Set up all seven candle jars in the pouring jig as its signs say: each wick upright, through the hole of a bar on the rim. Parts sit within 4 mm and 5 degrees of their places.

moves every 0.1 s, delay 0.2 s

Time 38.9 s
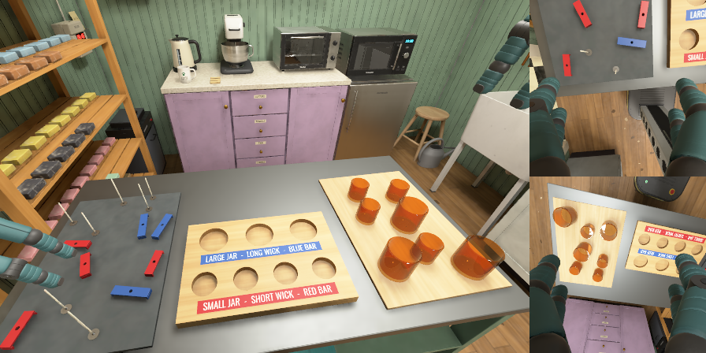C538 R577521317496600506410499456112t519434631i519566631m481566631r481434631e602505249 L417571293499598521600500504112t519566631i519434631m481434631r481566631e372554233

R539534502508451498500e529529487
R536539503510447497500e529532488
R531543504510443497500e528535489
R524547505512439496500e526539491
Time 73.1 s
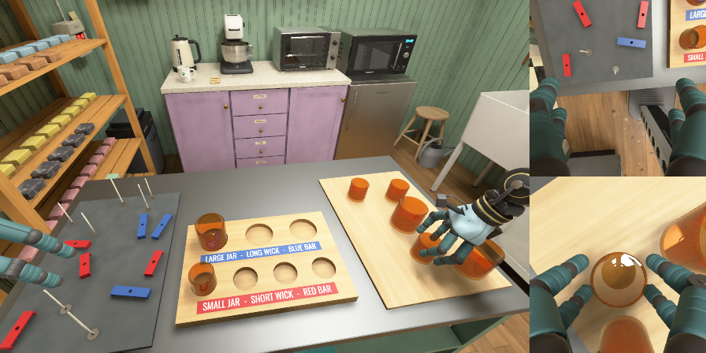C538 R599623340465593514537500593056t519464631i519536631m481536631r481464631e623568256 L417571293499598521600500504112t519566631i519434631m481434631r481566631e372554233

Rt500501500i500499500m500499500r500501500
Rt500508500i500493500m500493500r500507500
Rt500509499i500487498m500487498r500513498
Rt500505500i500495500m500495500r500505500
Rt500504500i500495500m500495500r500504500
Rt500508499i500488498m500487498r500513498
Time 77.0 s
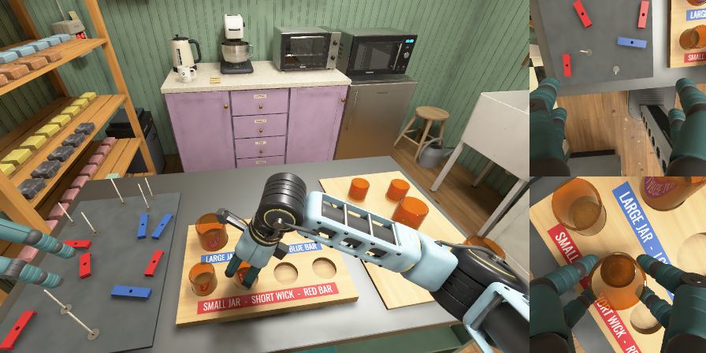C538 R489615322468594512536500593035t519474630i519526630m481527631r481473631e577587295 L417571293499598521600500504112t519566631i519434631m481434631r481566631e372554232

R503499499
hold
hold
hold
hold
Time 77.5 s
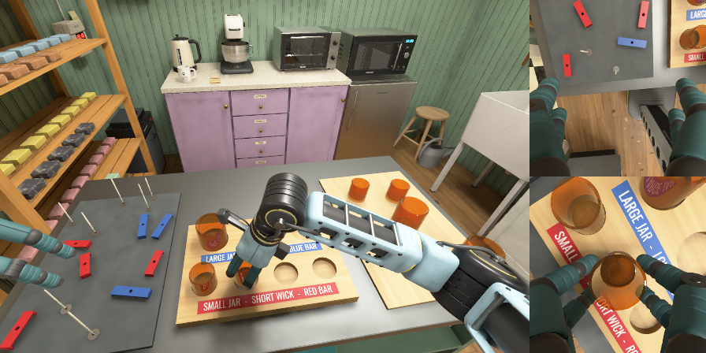C538 R489615322468594512536500593035t519474630i519526630m481527631r481473631e577587295 L417571293499598521600500504112t519566631i519434631m481434631r481566631e372554232

R501501499
R501503499500500499500
R501506500
R501506500499500499500
R501506500
R501506499
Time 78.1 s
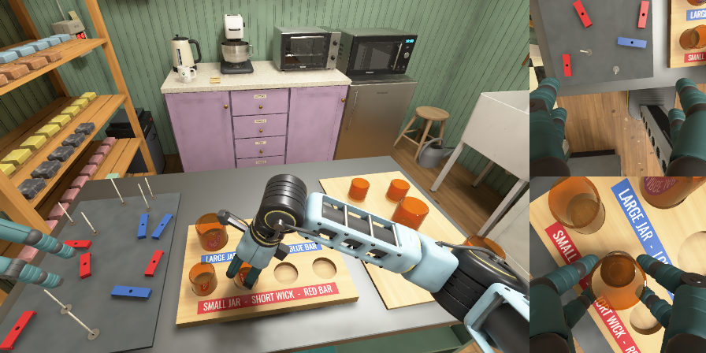C538 R489617322469594512536500593035t519474630i519526630m481527631r481473631e577587295 L417571293499598521600500504112t519566631i519434631m481434631r481566631e372554232

R501506499
R501506499
R501506499
R501506499
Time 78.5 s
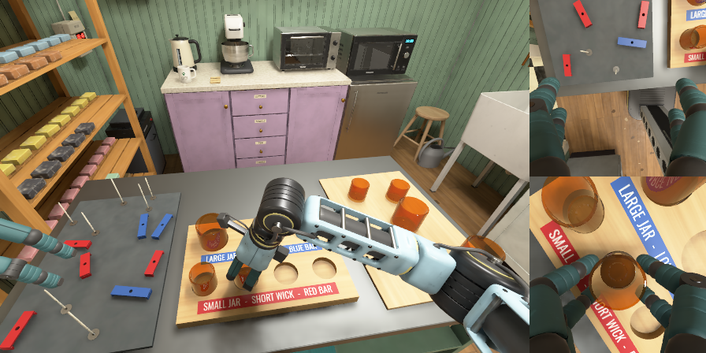C538 R489619322470595511536501593035t519474630i519526630m481527631r481473631e577588295 L417571293499598521600500504112t519566631i519434631m481434631r481566631e372554232

R501506499
R501506499t499517495i500471489
hold
R501502499
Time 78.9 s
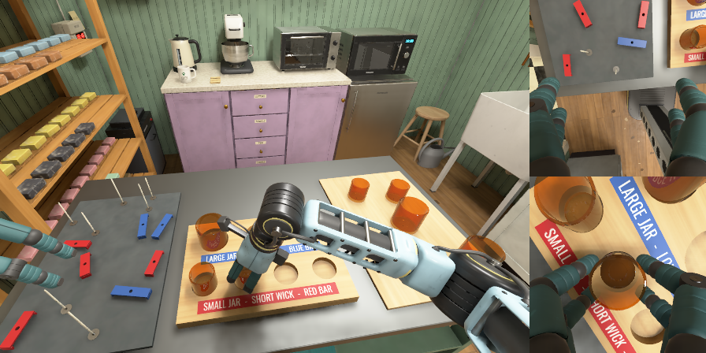C538 R489622323470595511536500593035t519474630i519526630m481527631r481473631e577589294 L417571293499598521600500504112t519566631i519434631m481434631r481566631e372554232

hold
hold
R501499499
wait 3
R501500499t500510498i500482495m500480494r500520494
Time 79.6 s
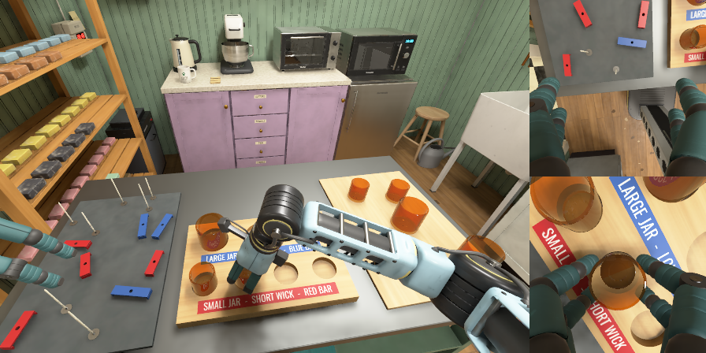C538 R489622323470595511536500593035t519474630i519526630m481527631r481473631e577589294 L417571293499598521600500504112t519566631i519434631m481434631r481566631e372554232

Rt500502499i500497499m500497499r500503499
Rt500498500i500502500m500502500r500498500
Rt500497500i500503500m500504500r500497500
Rt500493500i500508500m500508500r500493500
Rt499481500i500520500m500519500r500481500
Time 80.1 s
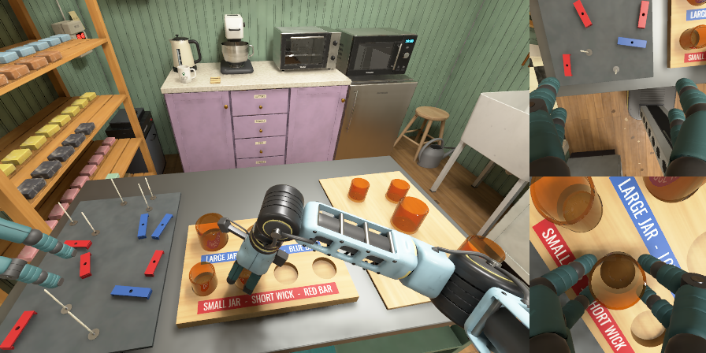C538 R489622323470595511536500593041t519471630i519529630m481529631r481470631e577589294 L417571293499598521600500504112t519566631i519434631m481434631r481566631e372554233

Rt499483501i500518500m500516500r500483500
Rt499490501i500511500m500510500r500489500
Rr500497500
hold
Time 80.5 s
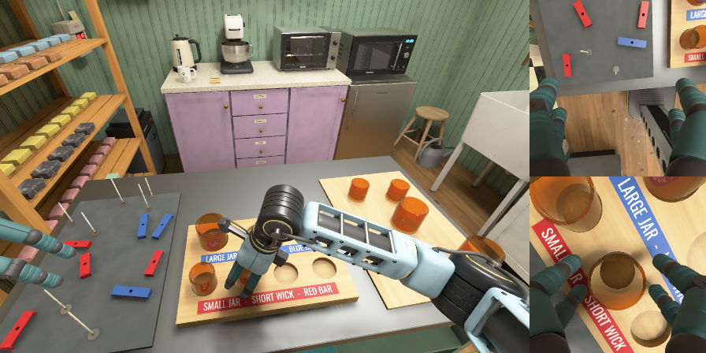C538 R489622323470595511536500593076t518454631i519546631m481545631r481454631e577589294 L417571293499598521600500504112t519566631i519434631m481434631r481566631e372554232

R501496499
R501487499
R502475499
R504461500
R512454503
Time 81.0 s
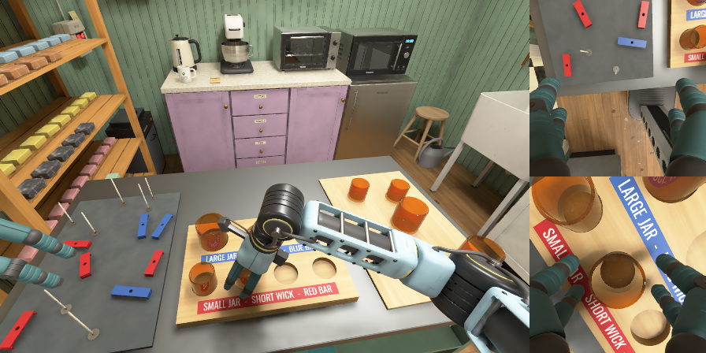C538 R489620323470595511536501593076t518454631i519546631m481546631r481454631e577587295 L417571293499598521600500504112t519566631i519434631m481434631r481566631e372554232

R528456509500501500500
R545467516500503500500
R557480520500503501500
R563491522501503501500
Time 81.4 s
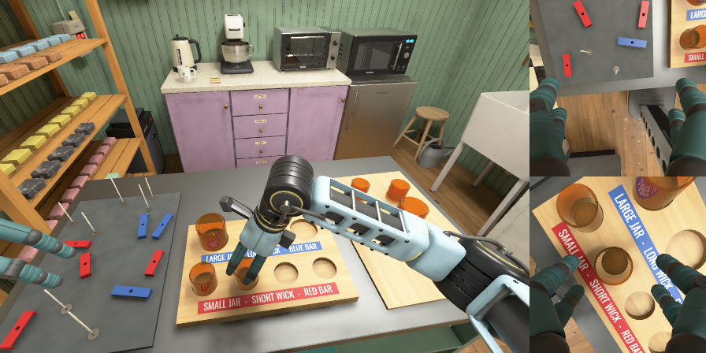C538 R495605325469594512537500593076t518454631i519546631m481546631r481454631e582581296 L417571293500598521600500504112t519566631i519434631m481434631r481566631e372554232

R564499523501503501500e541498477
R564502523500504500500e537499476
R563503523500504500500
R563504523500503500500
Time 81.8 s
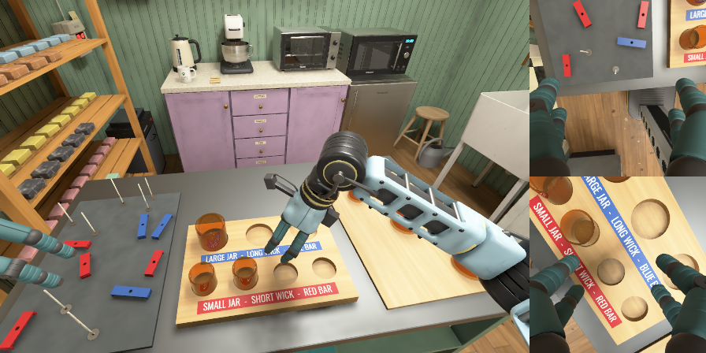C538 R518602334468594514541500591076t518454631i519546631m481546631r481454631e596580289 L417571293499598521600500504112t519566631i519434631m481434631r481566631e372554232

R563504523501503500500
R564503523501503500500
R564503522501504500500
R563503522501504500500
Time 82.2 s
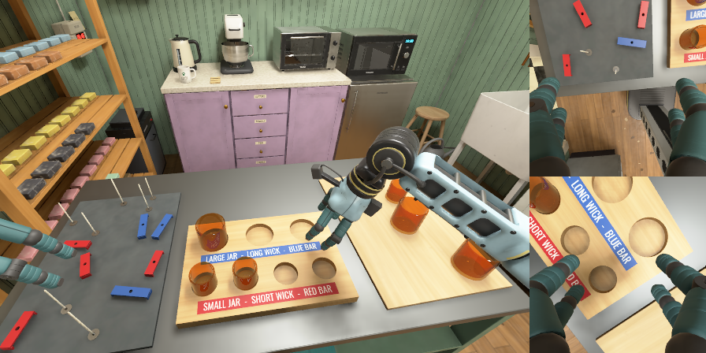C538 R537604341468594515544501590076t518454631i519546631m481546631r481454631e607577281 L417571293499598521600500504112t519566631i519434631m481434631r481566631e372554232

R563503523501504500500
R563503523500503500500
R563503523501503500500
R562503522501503500500
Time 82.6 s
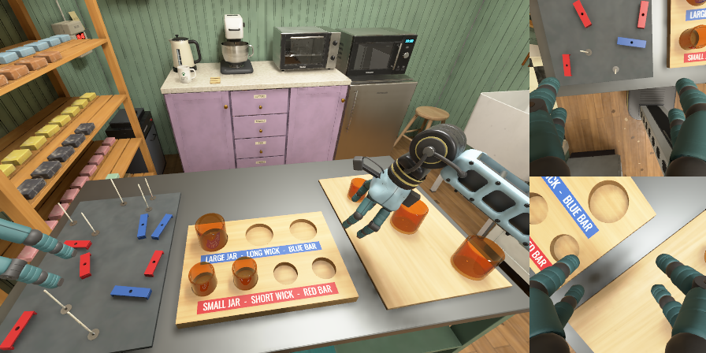C538 R559605350468593517548500588076t518454631i519546631m481546631r481454631e612575275 L417571293499598521600500504112t519566631i519434631m481434631r481566631e372554232

R562503522501504500500
R559502521501504500500
R554502520
R546502517501502500500
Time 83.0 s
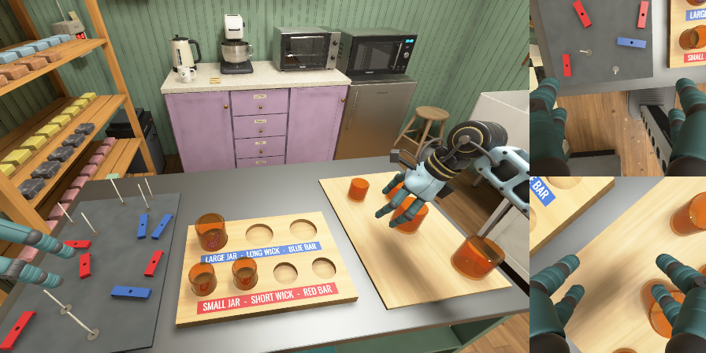C538 R581606358468593518551501586076t518454631i519546631m481546631r481454631e613573275 L417571293499598521600500504112t519566631i519434631m481434631r481566631e372554232

R536502513501502499500
R524501509
R512500504
R504499501
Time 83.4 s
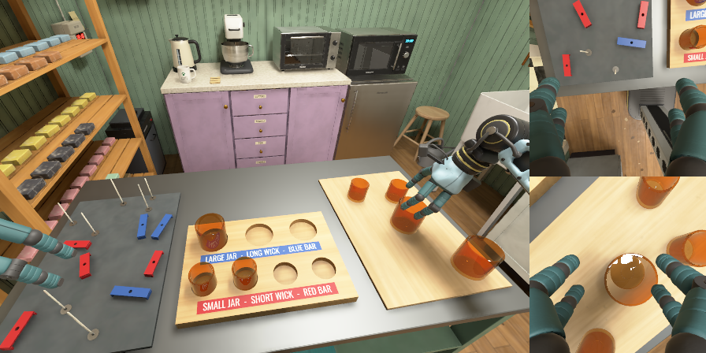C538 R597607364468592520553501585076t518454631i519546631m481546631r481454631e611571278 L417571293499598521600500504112t519566631i519434631m481434631r481566631e372554232

hold
hold
hold
hold
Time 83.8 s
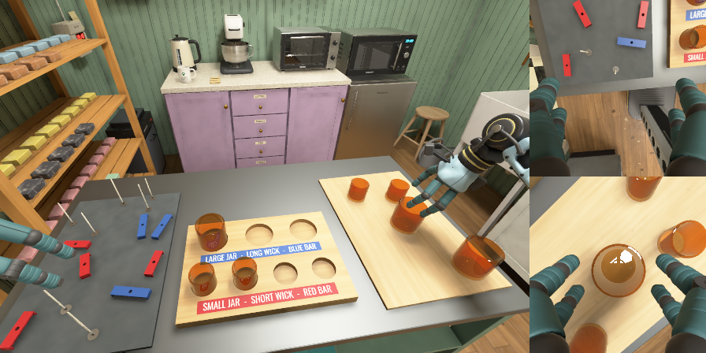C538 R599607365468593520553500585076t518454631i519546631m481546631r481454631e611571278 L417571293499598521600500504112t519566631i519434631m481434631r481566631e372554232

R499499499
hold
R498499499
hold
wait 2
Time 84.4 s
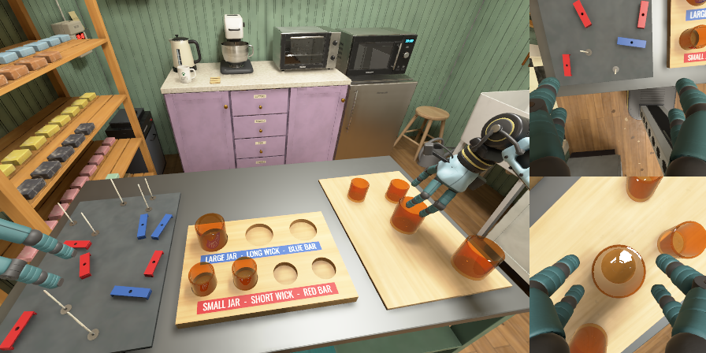C538 R599607365469593520553500585076t518454631i519546631m481546631r481454631e611571278 L417571293499598521600500504112t519566631i519434631m481434631r481566631e372554232

R500507499
R500514499
R500522499
R500524499
R500523499
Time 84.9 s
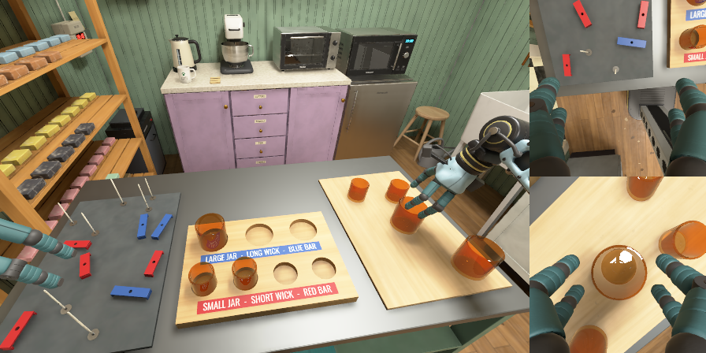C538 R599610365469593520553500585076t518454631i519546631m481546631r481454631e611572278 L417571293499598521600500504112t519566631i519434631m481434631r481566631e372554232

R500518499
R500511499
hold
hold
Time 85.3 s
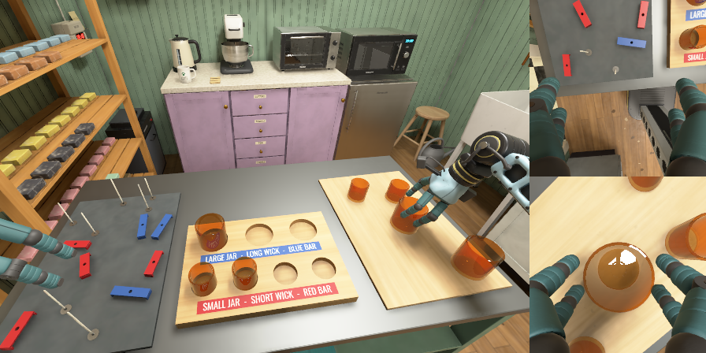C538 R599617365469593520553500585076t518454631i519546631m481546631r481454631e610574278 L417571293499598521600500504112t519566631i519434631m481434631r481566631e372554232

hold
Rt500505500i500493500m500494500r500506500
Rt500511500i500489500m500489500r500512500
Rt501500500i500498500m500498500r500501500
Rt500508499i500486499m500486499r500513499
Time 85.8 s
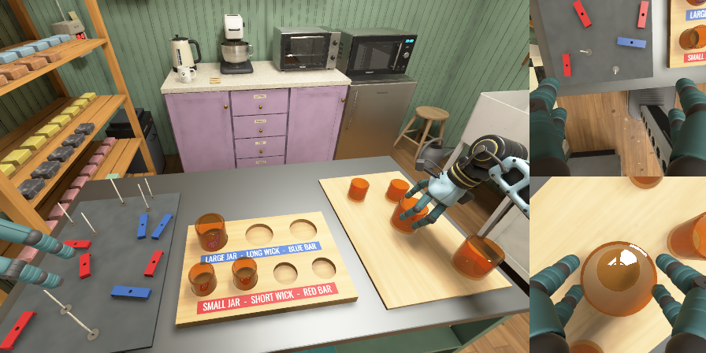C538 R599618365469593520553500585070t518457631i519543631m481543631r481456631e610574278 L417571293499598521600500504112t519566631i519434631m481434631r481566631e372554232

Rt500518497i500471494m500471494r500528494
Rt500530492i500456485m500456485r500543485
R498498498t500529492i500456484m500457484r500544484
R493493498t500526494i500459486m500460486r500541486
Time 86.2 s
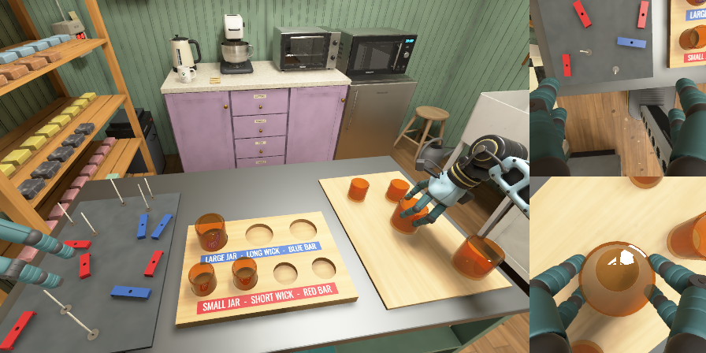C538 R599618365469593520553500585058t519463631i519536631m481536631r481463631e610574277 L417571293499598521600500504112t519566631i519434631m481434631r481566631e372554232

R486486497t499522496i500464489m500465489r500535490
R471482496t499519497i500468492m500469492r500531492
R457483494t499517498i500471493m500472493r500528494
R445487493t500516498i500473494m500473494r500526495
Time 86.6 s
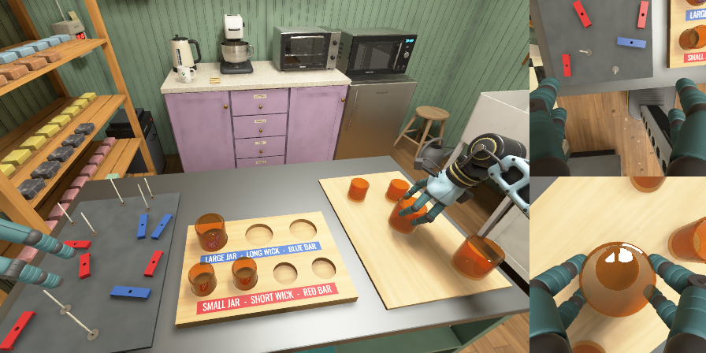C538 R596616364469593520554500584057t519464630i519536631m481536631r481464631e611574277 L417571293499598521600500504112t519566631i519434631m481434631r481566631e372554232

R439490492t500516498m500474494
R436492491499500500500t500517497i500472493m500473493r500528493
R434493491i500471493m500472493r500529493
R435494491
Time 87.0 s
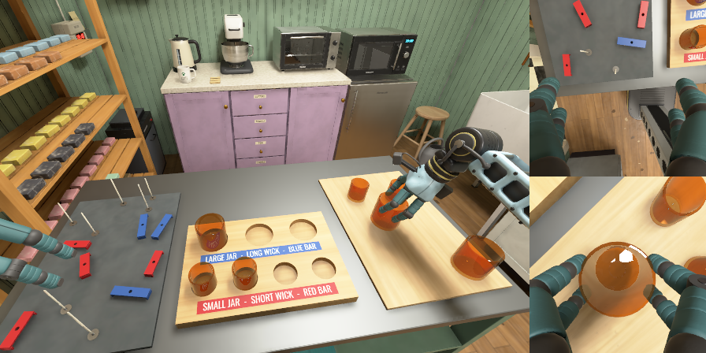C538 R577612363469593520554499584057t519463631i519536631m481536631r481463631e609575278 L417571293499598521600500504112t519566631i519434631m481434631r481566631e372554232

R434494491
R435494491
R435494491
R435494492
